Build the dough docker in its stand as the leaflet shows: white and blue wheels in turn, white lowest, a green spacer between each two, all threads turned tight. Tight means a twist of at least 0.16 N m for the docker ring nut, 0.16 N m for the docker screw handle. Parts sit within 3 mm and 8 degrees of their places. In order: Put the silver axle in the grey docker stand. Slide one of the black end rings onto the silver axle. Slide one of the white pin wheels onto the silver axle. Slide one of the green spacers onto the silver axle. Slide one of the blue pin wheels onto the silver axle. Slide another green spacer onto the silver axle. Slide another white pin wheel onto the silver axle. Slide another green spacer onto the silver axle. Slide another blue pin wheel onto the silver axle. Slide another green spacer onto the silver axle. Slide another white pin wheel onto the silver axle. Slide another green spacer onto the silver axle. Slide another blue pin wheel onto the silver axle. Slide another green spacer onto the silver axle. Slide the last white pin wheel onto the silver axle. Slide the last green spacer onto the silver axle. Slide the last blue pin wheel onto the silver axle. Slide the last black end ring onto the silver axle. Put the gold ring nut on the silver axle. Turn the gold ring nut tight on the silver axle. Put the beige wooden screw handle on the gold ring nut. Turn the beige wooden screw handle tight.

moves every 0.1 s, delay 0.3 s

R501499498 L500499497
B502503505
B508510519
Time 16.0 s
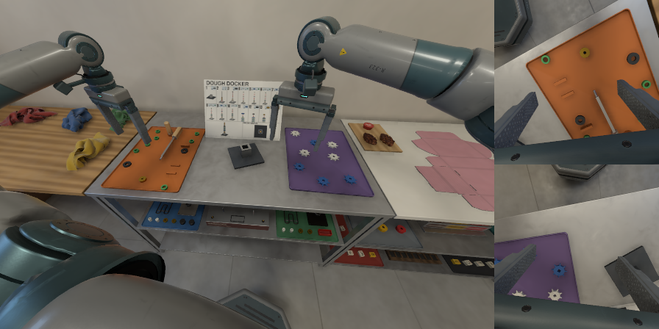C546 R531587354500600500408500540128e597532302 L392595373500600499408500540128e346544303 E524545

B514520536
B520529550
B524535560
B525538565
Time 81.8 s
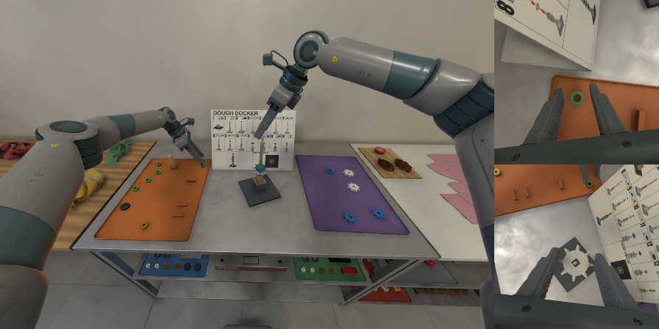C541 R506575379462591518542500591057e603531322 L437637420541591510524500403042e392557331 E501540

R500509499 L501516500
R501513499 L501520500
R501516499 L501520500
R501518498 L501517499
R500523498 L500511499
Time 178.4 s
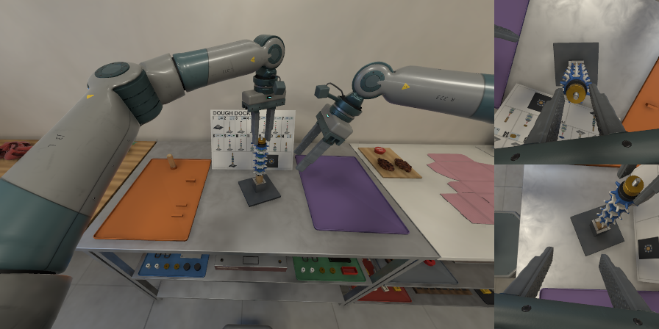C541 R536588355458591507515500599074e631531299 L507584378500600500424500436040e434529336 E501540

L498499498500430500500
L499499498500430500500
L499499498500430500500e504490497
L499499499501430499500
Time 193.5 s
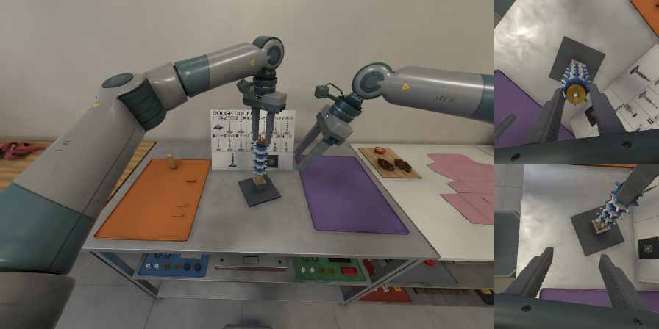C541 R536588355458591507515500599074e631532299 L507584378500600500420500560041e434534338 E501540

L499499498500440500500
L499499498500435499500
L499499499500433499500
L499499499500432499500
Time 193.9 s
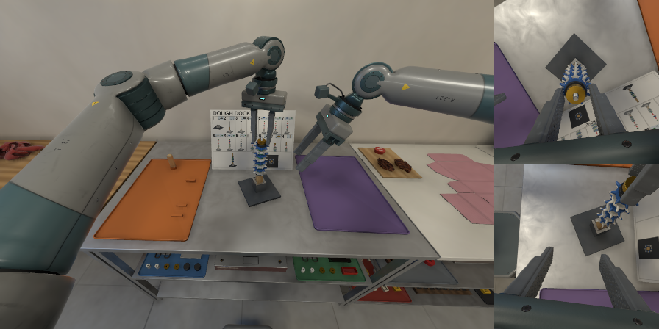C541 R536588355458591507515500599074e631532299 L507584378500600501401500514041e434532337 E501540

L498499499500432499500
L499499498500432499500
L499499499500432499500
L499499499500432499500
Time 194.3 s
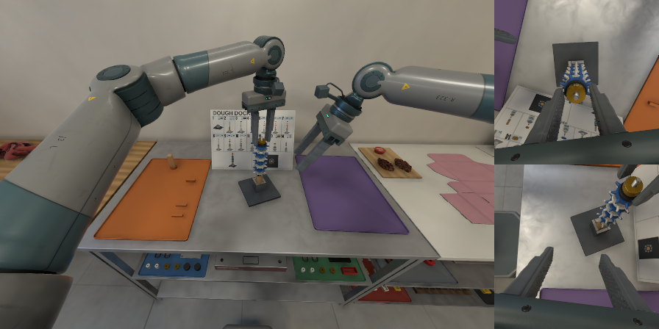C541 R536588355458591507515500599074e631532299 L507584378500600500421500439041e434530337 E501540

L499499499500432500500e503492497
L499499498500432500500
L499498499500432500500
L499499498500432499500
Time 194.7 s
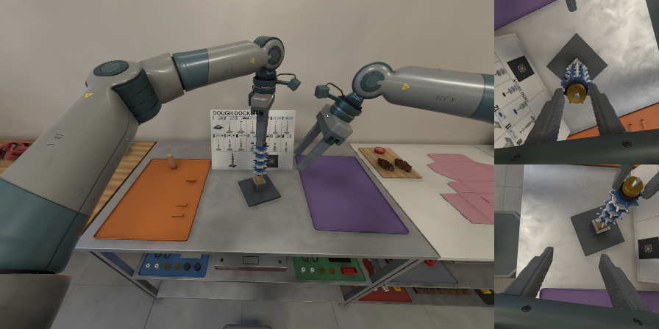C541 R536588355458591507515500599074e631531299 L507584378500600500490500400041e434528336 E501540

L498499499501432499500
L498499499501432499500
L498499499500432500500
L499499498500432499500e505490497
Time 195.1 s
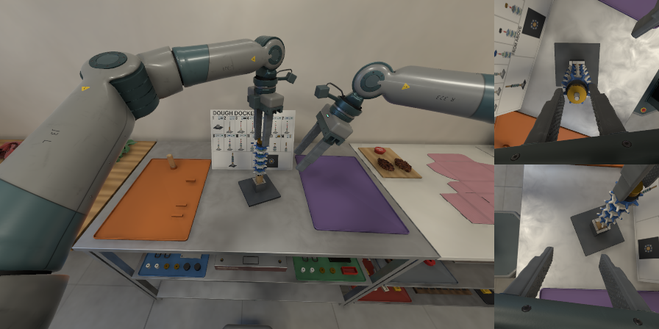C541 R536588355458591507515500599074e631531299 L507584378500600500566500425041e434525335 E501540

L500499498500438500500
L499498499500449500500
L499499499500465500500
L499499499500481499500
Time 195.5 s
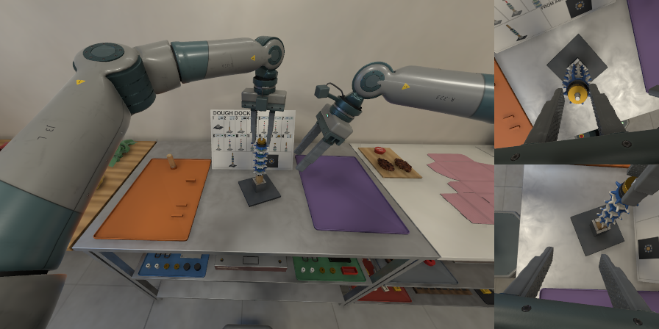C541 R536588355458591507515500599074e631531299 L507584378500600500600500495041e434521334 E501540

hold
hold
hold
hold
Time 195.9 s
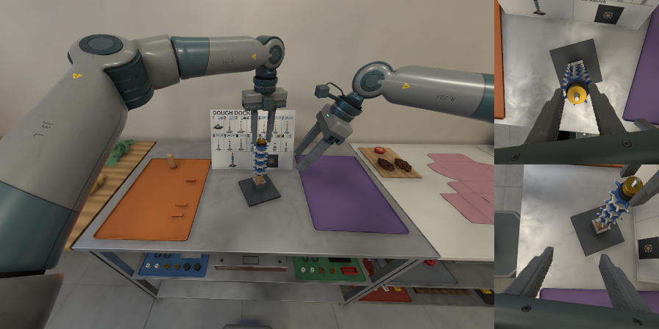C541 R536588355458591507515500599074e631531299 L507584378500600500597500526041e434519333 E501540

L498499498501500500481
hold
hold
L499499499
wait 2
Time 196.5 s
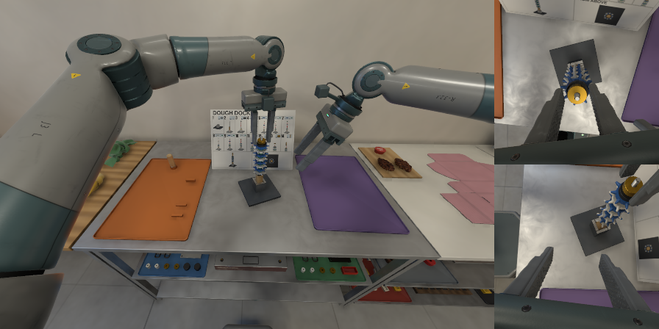C541 R536588355458591507515500599074e631531299 L507584378500600501597499526041e434519333 E501540

hold
hold
L499499498500500500492
hold
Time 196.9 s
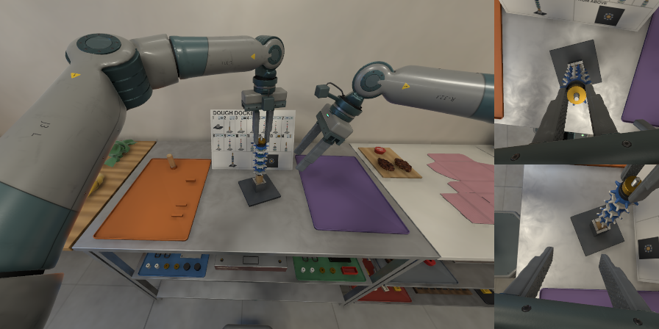C541 R536588355458591507515500599074e631531299 L507584378500600501597499526029e434519333 E501540

L499499499500507500500
L498499499500518500500
L498499499500535500500
L498499499500551501500
L498499498500563501500
L498499498500569501500
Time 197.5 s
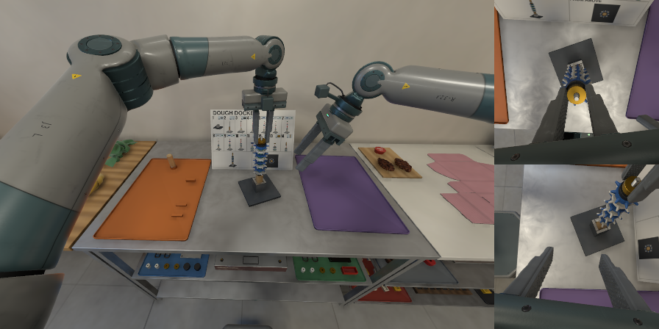C541 R536588355458591507515500599074e631531299 L507584378500600501600499508029e434520333 E501540

L498499498500571501500
L498499499500572501500
L498499499500572501500
L499499499500572501500
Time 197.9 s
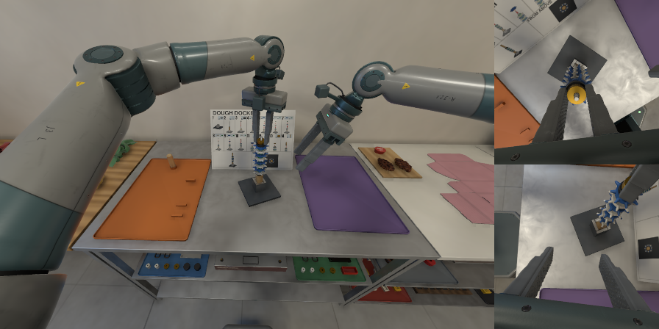C541 R535588355458591507515500599074e631531299 L507584378501600501576500435029e433524335 E501540

L499499499500572501500
L499499499500572501500e504507502
L499499499500572501500
L498499499500572500500
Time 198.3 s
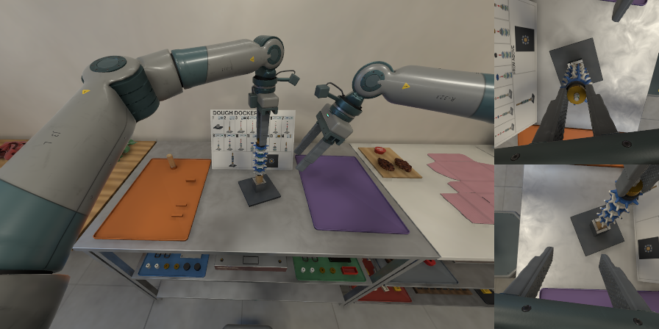C541 R536588355458591507515500599074e631531299 L507584378500600500500500400029e434528336 E501540

L498499499500572500500
L498499498500572500500
L499499498500565501500
L499499498501554501500
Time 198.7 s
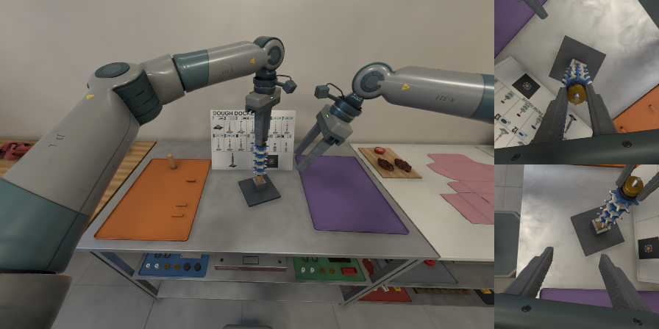C541 R535588355458591507515500599074e631532299 L507585378500600500424500434029e433530337 E501540

L499499499500538501500
L498499499500521500500
L498499499500509500500
hold
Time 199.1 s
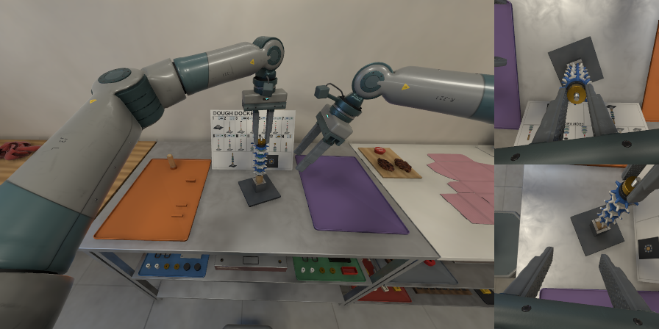C541 R536588355458591507515500599074e631532299 L507585378500600500400500496029e434532337 E501540

hold
hold
L499499498500507500500
L499499498500516500500
L499499498500527500500
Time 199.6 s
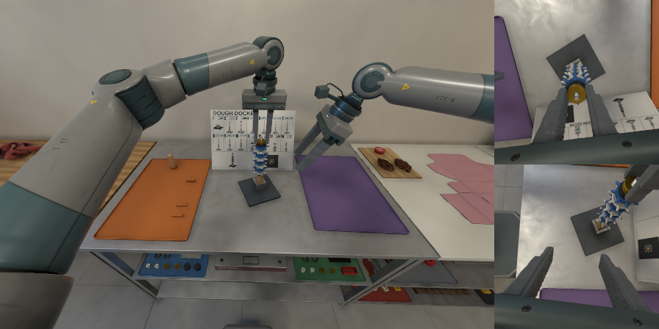C541 R536588355458591507515500599074e631532299 L507585378500600500400500503028e434533337 E501540

L498499499500535500500
L498499499500535500500
L498499499500529501500
L498499498500518501500
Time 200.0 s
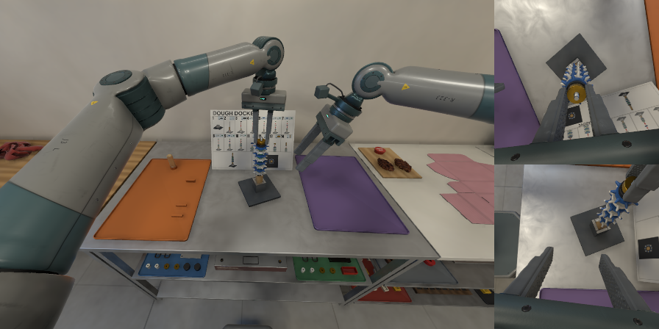C541 R535588355458591507515500599074e631532299 L507585378500600500404500529028e434533337 E501540

hold
hold
hold
L498499499501501500500
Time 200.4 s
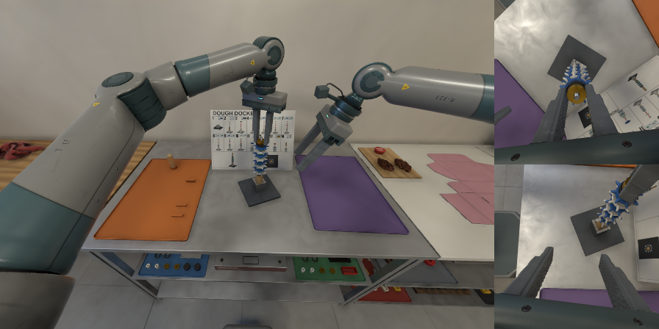C541 R535588355458591507515500599074e631532299 L507585378500600500414500552029e434534337 E501540

hold
hold
L498499499500501500500
hold
hold
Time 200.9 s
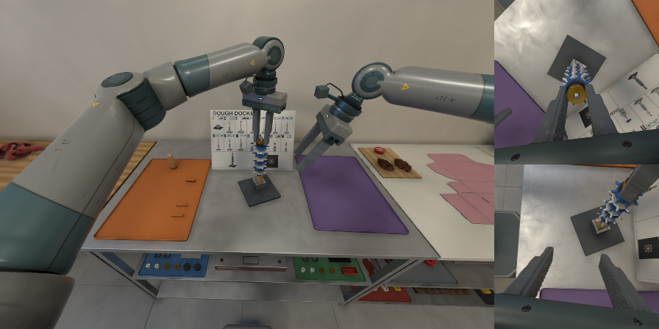C541 R535588355458591507515500599074e631532299 L507585378500600500415500552029e434534337 E501540

L498499499500501500520
hold
hold
hold
L502498501
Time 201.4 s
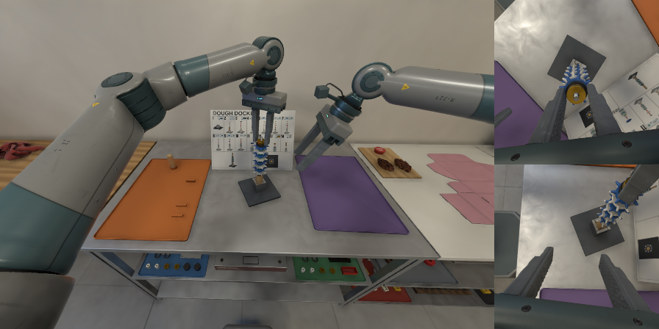C541 R535588355458591507515500599074e631532299 L507585378500600500415500553049e434534337 E501540

L505497507
L506495517500498500500
L503494529500496500500
L492495536501490500500
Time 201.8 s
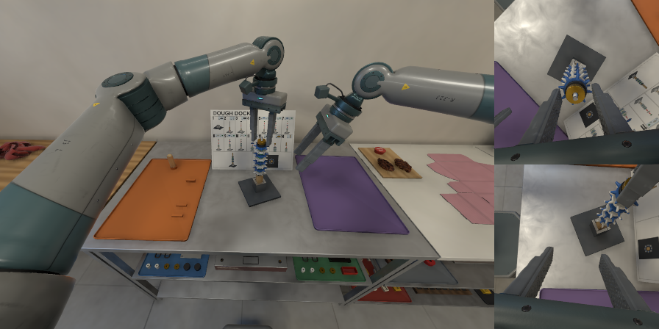C541 R536588355458591507515500599074e631532299 L508584379500600500415500553049e435534337 E501540

L476498538501482500500
L458503534501473500500
L442509528501466500500
L434514522501462500500
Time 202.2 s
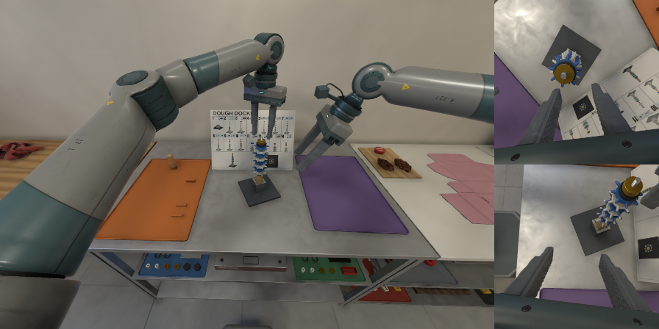C541 R535588355458591507515500599074e631532299 L506583391500600500410500544049e442533337 E501540

L430516518501460500500
L430517516500459499500
L430518514500458499500
L430520513500458500500
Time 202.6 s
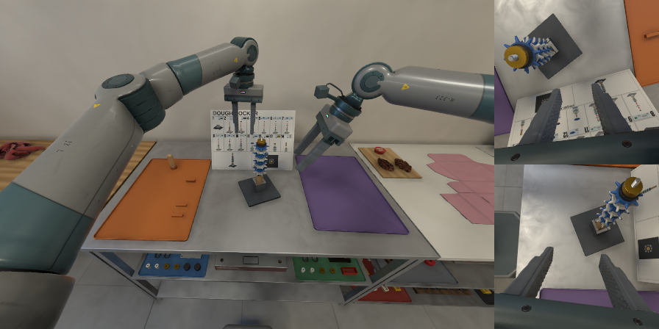C541 R535588355458591507515500599074e631532299 L486587400500600500400500503049e429536338 E501540

L431520512500459500500
L430520512500459500500
L430521511500459500500
L430522511500458500500
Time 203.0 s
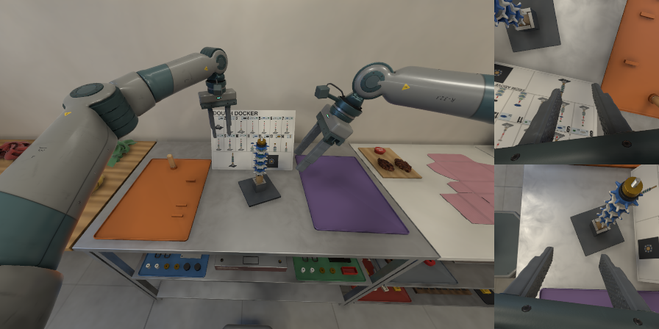C541 R536588355458591507515500599074e632532299 L462594405500600500411500454049e413540336 E501540

L431522511500458500500
L432523511500459500500
L432525510500459500500
L433526510501459500500
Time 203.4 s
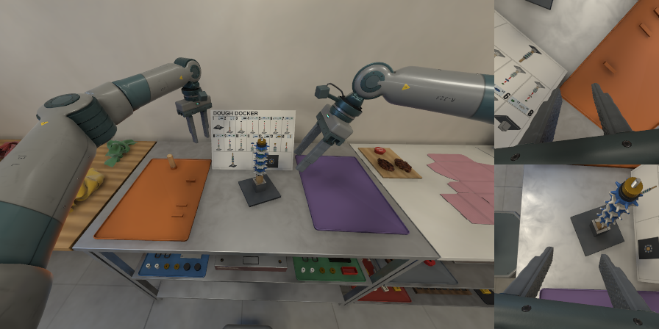C541 R536588355458591507515500599074e632532299 L438602410501600500444500417049e400544333 E501540

L433529510501459501500
L438531509500463501500
L445532508500469500500
L457529505500477500500
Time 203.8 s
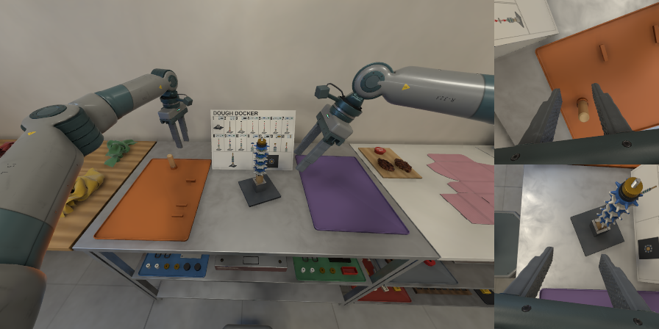C541 R536588355458591507515500599074e632532299 L415611414501600500491500400049e392550331 E501540

L471523503501486501500
L484515501501493501500
L493507499501497501500
hold
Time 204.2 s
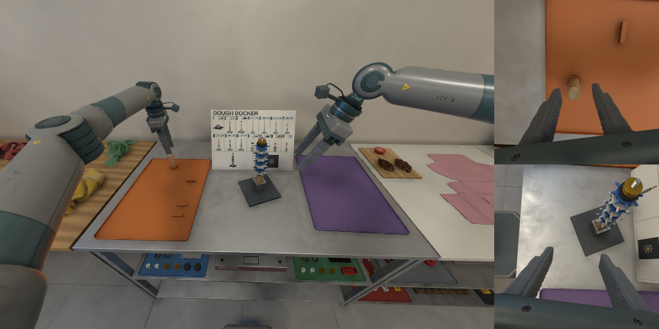C541 R536588355458591507515500599074e632532299 L399622416501600500522499402049e392555331 E501540

hold
hold
hold
hold
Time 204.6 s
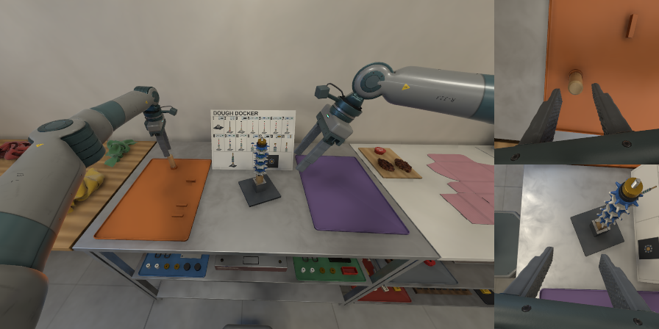C541 R536588355458591507515500599074e632532299 L397624417500600500525500403049e391556331 E501540

L502498498
hold
hold
L501499498
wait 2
L500505498
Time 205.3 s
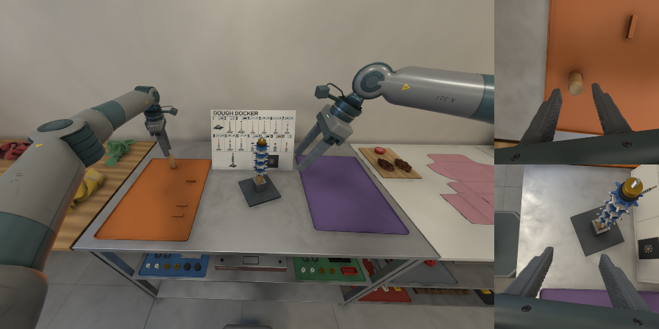C541 R536588355458591507515500599074e632532299 L398623417500600500524500403049e391556331 E501540

L500512499
L500522499
L500528500
L500529500
L501526499
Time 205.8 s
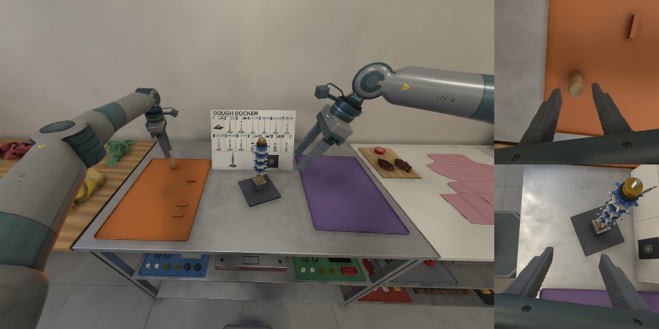C541 R536588355458591507515500599074e632532299 L398627417500600500524500403049e392558331 E501540

L501518498
L500510498
hold
L500501498
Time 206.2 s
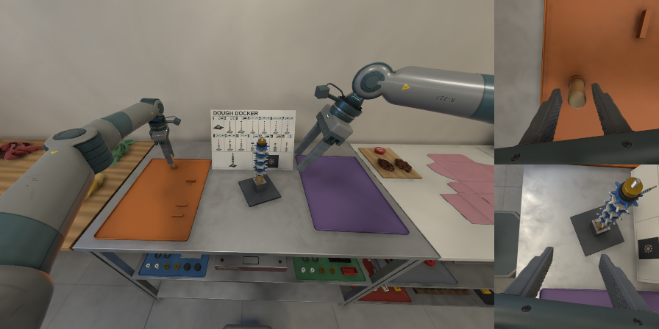C541 R536588355458591507515500599074e632532299 L398637417500600500524500403049e394563332 E501540

hold
hold
hold
L500499497500500500470
hold
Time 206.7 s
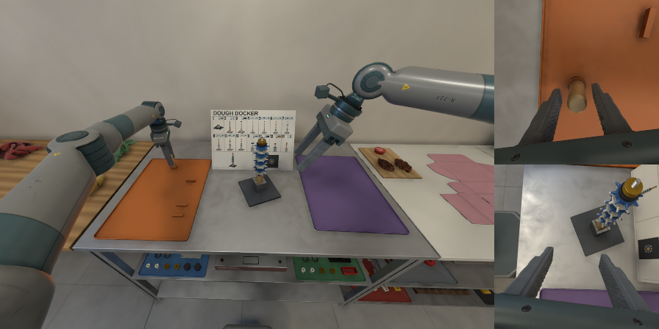C541 R536588355458591507515500599074e632532299 L398638417500600500524500403049e394564332 E501540

hold
hold
hold
L500499498500500500492
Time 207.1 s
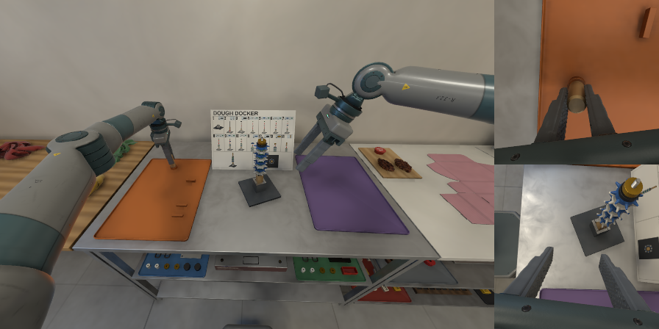C541 R536588355458591507515500599074e632532299 L398638417500600500524500403026e394564332 E501540

L500498498
L500492497
L501484495500499500500
L503470487500495500500
L506459478500490500500e470477487
Re498501502 L509452466500482500500e459473479
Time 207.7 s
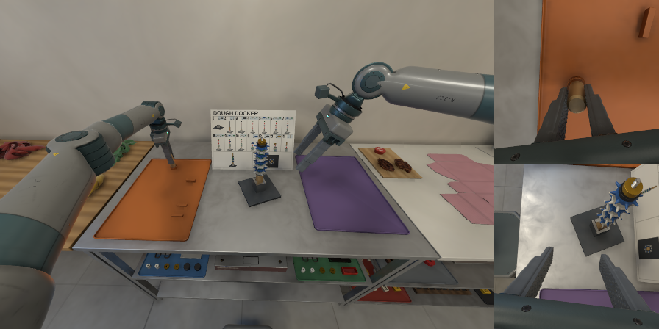C541 R536588355458591507515500599074e632532299 L398636417500600500525500403026e393563331 E501540

L513451456500476499500e457474475
L519453447499470499500e459478473
L525454442499465499500e463478472
L531456439499461499500e470478475
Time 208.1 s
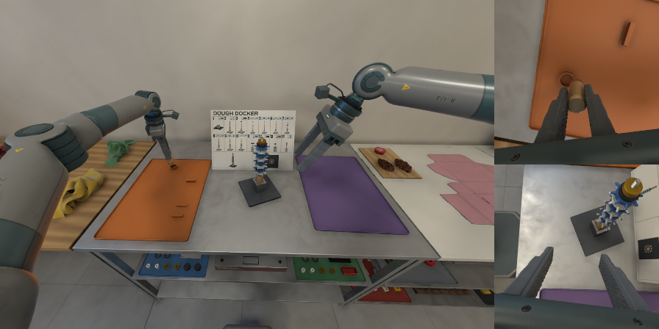C541 R536588355458591507515500599074e632531299 L400622408499600501542501409026e379554324 E501540

L537457439499459499500
L543457442499459499500
L548457446499459499500
L553458452499459499500
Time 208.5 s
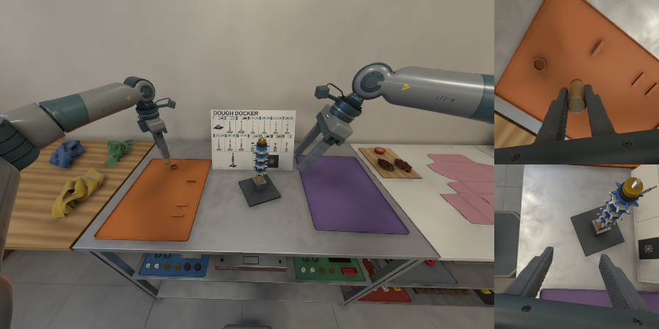C541 R536588355458591507515500599074e632531299 L410607388500600502576501435026e366546314 E501540

L559458459499459499500
L564459466499459499500
L568460474499459499500e537468520
L572461482499459499500e546466523
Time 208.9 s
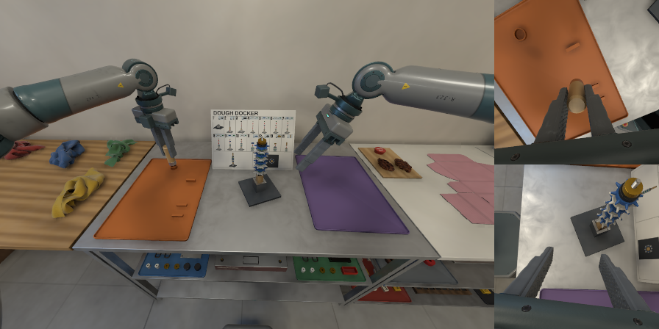C541 R536588355458591507515500599074e632531299 L427593372500600501598501478026e366538313 E501540

L574463490499459499500e554466524
L575466498500459499500
L575469504500459499500
L576471510500459499500
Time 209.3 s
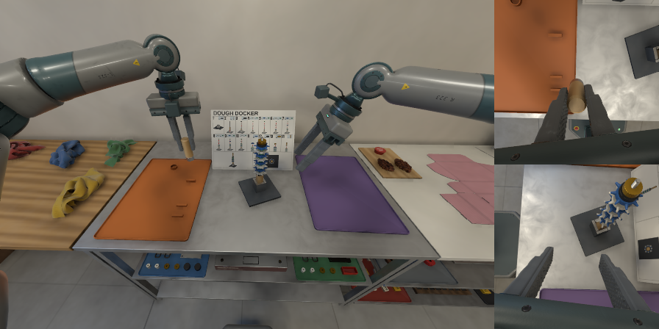C541 R536588355458591507515500599074e632531299 L451580365500600500596500527026e380527320 E501540

L576474515500459499500
L576478518501460500500
L576482520501461500500
L572488518501466500500
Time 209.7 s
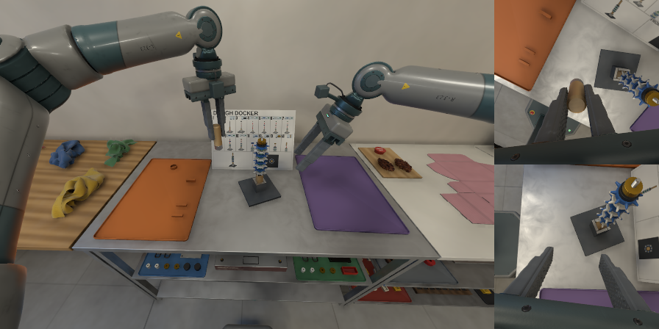C541 R536588355458591507515500599074e632531299 L477570368500600499572500569026e404517327 E501540

L565492515501472499500
L551497510502480499500
L535499506502488499500
L519500502
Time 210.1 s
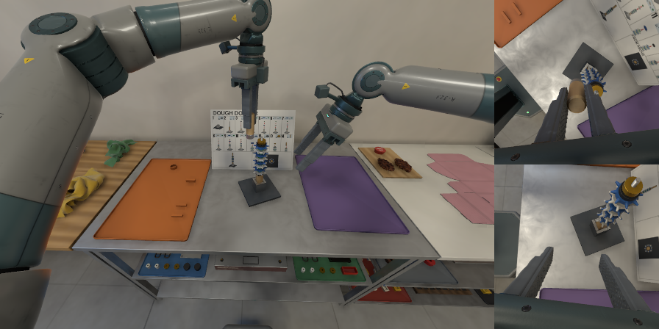C541 R536588355458591507515500599074e631531299 L502565375500600499537501593026e431513330 E501540

hold
L501500499500500500500
hold
hold
